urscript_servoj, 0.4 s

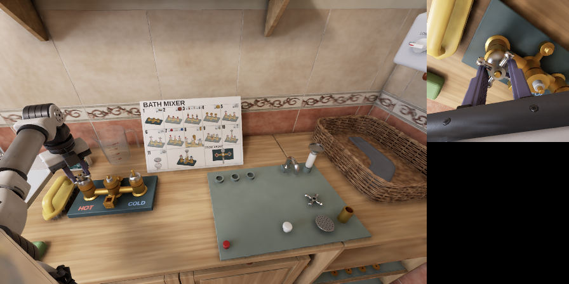R joints -104 96 86 59 87 97 146, 417 631 1007, 0 0 -100, 98 -19 0, 30. Torso joints 668. Base. Head 28 37. Camera 247 41 1474, 70 37 -61, 47 -88 0
servoj([-1.8158, 1.6737, 1.5015, 1.0328, 1.5205, 1.6856, 2.5413])
rq_move(186)
set_torso([0.668])
set_base([0.000, 0.000, 0.0000])
set_head([0.4867, 0.6512])

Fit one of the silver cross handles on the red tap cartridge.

servoj([-1.8155, 1.6815, 1.4972, 1.0343, 1.5158, 1.6932, 2.5385])
rq_move(151)
set_base([0.000, 0.000, -0.0001])
